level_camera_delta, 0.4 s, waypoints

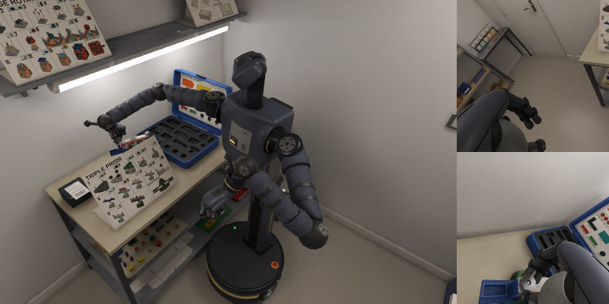R -592 986 1271, 0 100 0, 2 0 100, 17, tips 14 31 124, 24 65 125, 6 62 125, -10 43 56, -22 42 51. L -33 803 633, 1 100 0, 93 -1 38, 21, tips 15 -29 125, 24 -65 125, 7 -65 125, -10 -41 66, -21 -39 60. Base. Camera 1192, 1 64 77, 100 -2 0

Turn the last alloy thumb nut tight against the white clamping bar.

R501498499500507499509t500494500i500505500m500504500r500500500l500500500 L501500500500499500501t500500500i500500499m500500500l499500499 B500500500
